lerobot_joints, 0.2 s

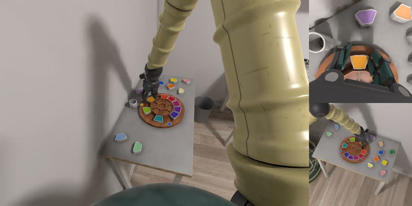R joints 139 3 5 112 -8 -13 -6, 746 -185 40, 24 6 -97, 25 -97 0, 57. Torso joints 536. Base. Camera 128 -25 608, 68 -22 -70, -30 -95 0
{"j1.pos": 139.0, "j2.pos": 2.7, "j3.pos": 4.6, "j4.pos": 111.9, "j5.pos": -7.6, "j6.pos": -13.1, "j7.pos": -6.1, "grip.pos": 51, "t1.pos": 536.5, "forward.pos": 0.0, "left.pos": 0.0, "turn_left.pos": 0.0}

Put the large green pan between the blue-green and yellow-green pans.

{"j1.pos": 139.5, "j2.pos": 2.7, "j3.pos": 4.7, "j4.pos": 112.1, "j5.pos": -7.5, "j6.pos": -13.4, "j7.pos": -6.0, "grip.pos": 57, "t1.pos": 536.5, "forward.pos": 0.0, "left.pos": 0.0, "turn_left.pos": 0.0}
